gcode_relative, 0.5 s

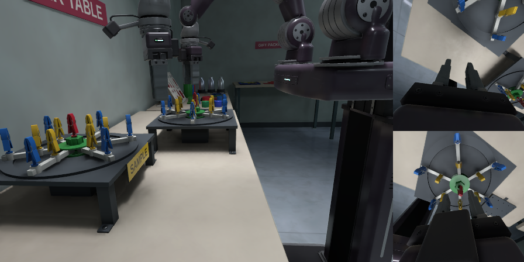R 445 -158 236, 0 -1 -100, 62 -78 1, 45. L 473 233 234, -1 0 -100, 37 -93 0, 36. Base. Camera 347 750 291, 9 -96 -27, -100 -8 -3

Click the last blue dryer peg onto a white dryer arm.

T1 G91 G1 X-11.5 Y67.0 Z-19.4 A0.3 B0.0 C-19.7 S44.7
T2 G91 G1 X0.1 Y0.3 Z-0.1
